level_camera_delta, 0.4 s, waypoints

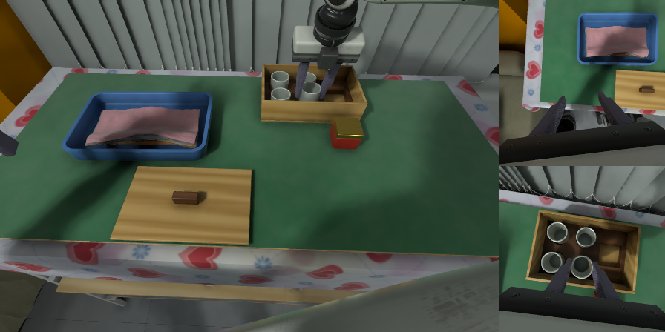R 152 379 515, 1 96 26, 100 0 -4, 48. L -387 259 223, -3 98 19, 99 0 16, 80. Base. Head -12 53. Camera 457, 0 80 60, 100 0 0

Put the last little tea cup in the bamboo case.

R500509500501500500493 L499500499 B500500500
